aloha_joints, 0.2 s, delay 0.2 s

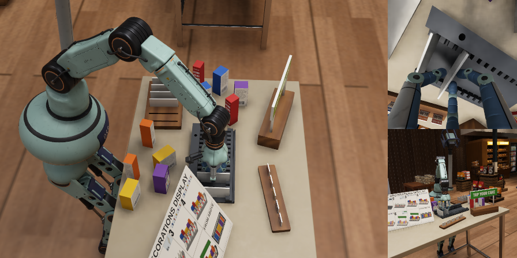R joints 24 39 86 0 47 -113, 503 -243 55, -1 -6 -100, 1 100 -6, 22, tips 0 -22 146, 15 9 146, -15 10 146. Torso joints 281. Base. Camera 537 -1206 1389, -7 65 -75, 100 7 -2
[0.414, 0.682, 1.508, -0.004, 0.816, -1.973, 0.15, 0.000, -0.022, 0.146, 0.015, 0.009, 0.146, -0.015, 0.010, 0.146, 0.281, 0.000, 0.000, 0.000]

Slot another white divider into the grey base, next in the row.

[0.415, 0.678, 1.508, -0.004, 0.820, -1.973, 0.17, 0.000, -0.020, 0.147, 0.017, 0.010, 0.146, -0.018, 0.010, 0.147, 0.281, 0.000, 0.000, 0.000]
